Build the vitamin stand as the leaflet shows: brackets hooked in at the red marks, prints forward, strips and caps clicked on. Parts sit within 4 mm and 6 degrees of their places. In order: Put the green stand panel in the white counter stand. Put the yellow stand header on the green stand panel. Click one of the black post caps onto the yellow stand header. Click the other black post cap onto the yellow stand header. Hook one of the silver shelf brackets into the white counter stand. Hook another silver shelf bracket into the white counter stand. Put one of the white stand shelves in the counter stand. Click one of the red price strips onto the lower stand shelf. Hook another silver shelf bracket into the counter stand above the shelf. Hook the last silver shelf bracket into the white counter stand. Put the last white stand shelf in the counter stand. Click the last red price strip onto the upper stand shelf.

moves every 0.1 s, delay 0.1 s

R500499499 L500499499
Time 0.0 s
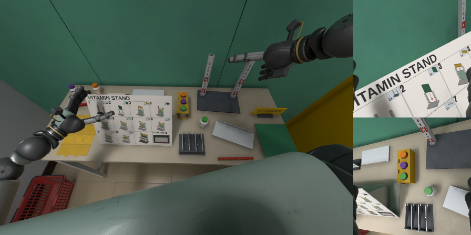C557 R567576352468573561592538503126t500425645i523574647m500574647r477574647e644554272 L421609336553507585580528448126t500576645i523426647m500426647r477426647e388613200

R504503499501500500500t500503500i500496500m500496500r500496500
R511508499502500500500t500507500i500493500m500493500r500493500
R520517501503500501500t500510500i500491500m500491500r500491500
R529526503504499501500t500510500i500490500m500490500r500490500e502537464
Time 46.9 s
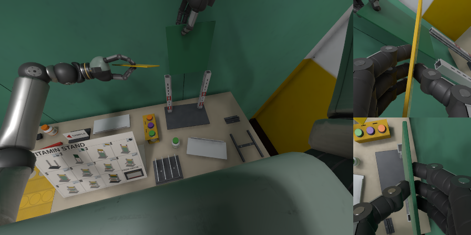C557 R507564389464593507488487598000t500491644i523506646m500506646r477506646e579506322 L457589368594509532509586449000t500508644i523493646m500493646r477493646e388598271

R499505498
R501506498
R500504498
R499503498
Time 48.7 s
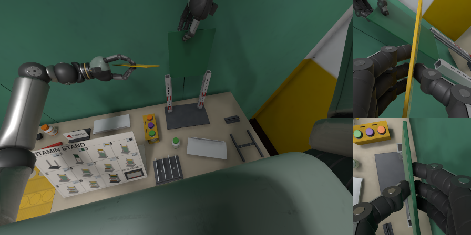C557 R509569389460591507488487598000t500491644i523506646m500506646r477506646e584510323 L458589368594509532509586449000t500508644i523493646m500493646r477493646e388598271

R501499498
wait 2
R501507498e497501502
R501517498
R501531498
R500541498500500500500 Lt500469480i500520489
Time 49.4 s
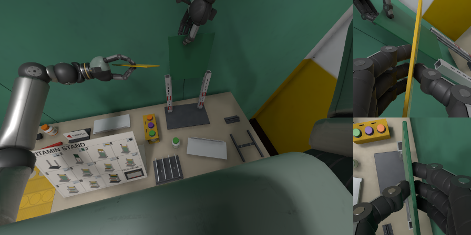C557 R509575389460592507488488598000t500491644i523506646m500506646r477506646e586511323 L458589368594509532509586450000t500508644i523493646m500493646r477493646e388598271

R501546498
R501545499e503521508
R501547498e501521508
R501546497e500523508
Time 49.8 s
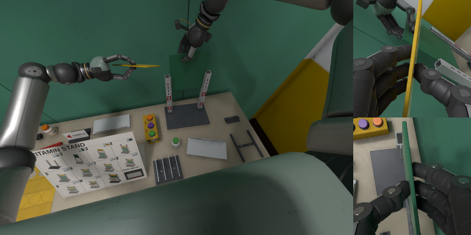C557 R509595389460592506488488599000t500491644i523506646m500506646r477506646e589521326 L458589368594509532509586449000t500508644i523493646m500493646r477493646e388598271

R501546498e499524508
R501546498
R501546498
R501546497500500499500
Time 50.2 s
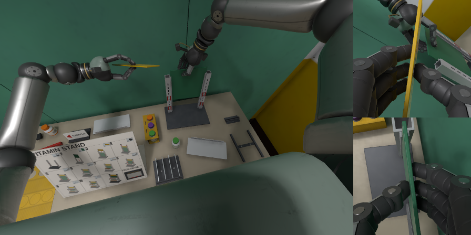C557 R509619390460591506488488599000t500491644i523506646m500506646r477506646e590534330 L458589368594509532509586449000t500508644i523493646m500493646r477493646e388598271

R501545497
R501543497e493522506
R502536497e492518505
R502527497e493514504
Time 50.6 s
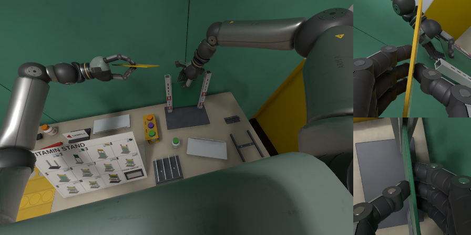C557 R509636389460592506488488599000t500491644i523506646m500506646r477506646e588541332 L458589368594509532509586449000t500508644i523493646m500493646r477493646e388598270

R502517497
R502510497
R502506497
R502504497
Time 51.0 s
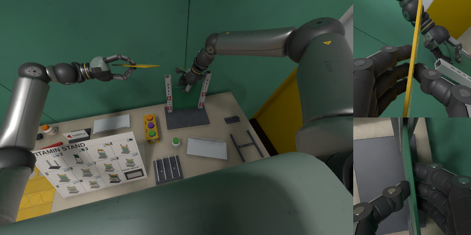C557 R509643389460591506488488599000t500491644i523506646m500506646r477506646e587546333 L458589368594509532509586449000t500508644i523493646m500493646r477493646e388598270

hold
hold
hold
Rt500515493i500489495m500488495r500488495
Rt500501500i500499500m500499500r500499500
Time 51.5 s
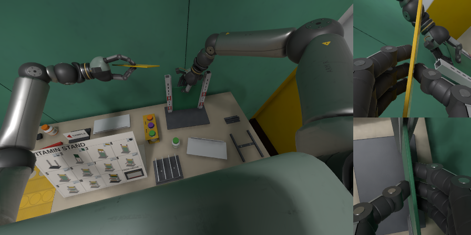C557 R509643390460591507488488598000t500491644i523506646m500506646r477507646e587546333 L458589368594509532509586449000t500508644i523493646m500493646r477493646e388598271

Rt500499500i500501500m500501500r500501500
hold
R501503498t500499500i500500499m500500499r500500499
Rt500499500i500500499m500500499r500500499
Rt500495500i500504500m500504500r500504500
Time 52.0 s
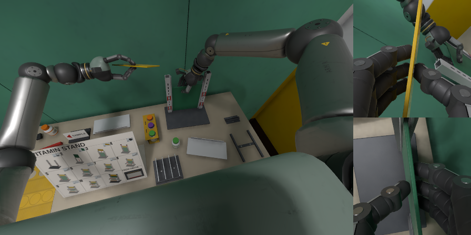C557 R509644389460592506488488599002t500489644i523509646m500509646r477509646e587547333 L458589368594509532509586449000t500508644i523493646m500493646r477493646e388598271

Rt500489500i500511500m500510500r500510500
Rt500487500i500514500m500514500r500514500
Rt500486500i500513500m500514500r500513500
Rt500487501i500512501m500512501r500512501
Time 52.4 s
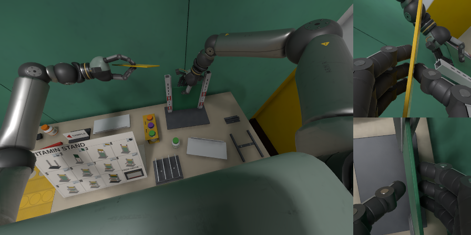C557 R509644389460592506488488599018t500481644i523517646m500517646r477517646e587547333 L458589368594509532509586450000t500508644i523493646m500493646r477493646e388598271

Rt500487501i500511501m500511501r500511501
Rt500488500i500511500m500511500r500511500
Rt500488500i500512500m500512500r500512500
Rt500487500i500512500m500512500r500512500
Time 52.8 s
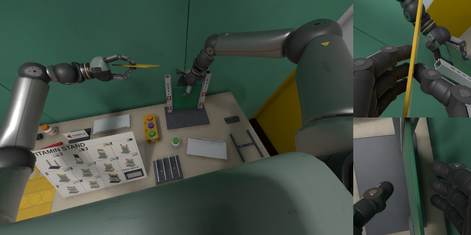C557 R509644389460592506488488599047t500467645i523531647m500531647r477531647e587547333 L458589368594509532509586449000t500508644i523493646m500493646r477493646e388598271

Rt500487500i500512500m500512500r500512500
Rt500487500i500512500m500512500r500512500
Rt500487500i500512500m500512500r500512500
Rt500487500i500512500m500512500r500512500
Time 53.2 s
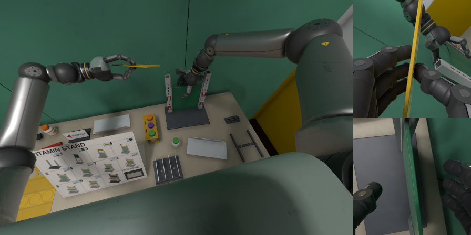C557 R509644389460592506488488599075t500453645i523546647m500546647r477546647e587546333 L458589368594509532509586449000t500508644i523493646m500493646r477493646e388598271

Rt500487500i500511500m500511500r500511500
Rt500487500i500511500m500511500r500511500
Rt500488500i500511500m500511500r500511500
Rt500491500i500511499m500511499r500511499
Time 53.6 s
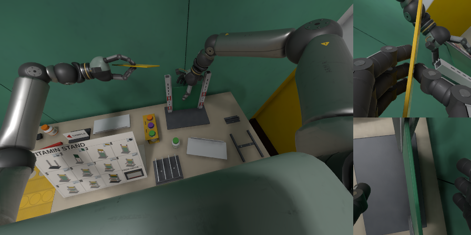C557 R509644389460592506488488599104t500438646i523560647m500560647r477560647e587546333 L458589368594509532509586449000t500508644i523493646m500493646r477493646e388598271

Rt500493500i500511499m500510499r500511499
Rt500493500
Rt500494499
hold
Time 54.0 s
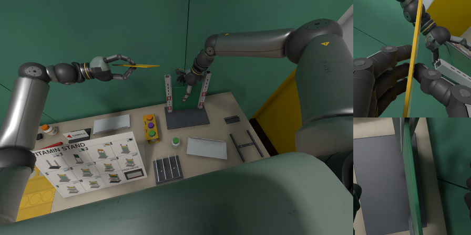C557 R509644389460592506488488599126t500428646i523574646m500573646r477574646e587547333 L458589368594509532509586449000t500508644i523493646m500493646r477493646e388598271

hold
hold
Lm500521489r500521488
hold
hold
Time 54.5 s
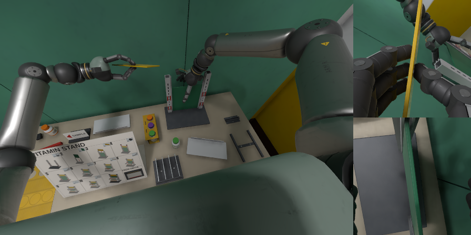C557 R509644389460592506488488599126t500424645i523575646m500574646r477575646e587547333 L458589368594509532509586449000t500508644i523493646m500493646r477493646e388598271

L503495499499499501500
R500497499 L508488501497498502500
R500494499 L516477504494497504500
R500490499 L524466507490495506500
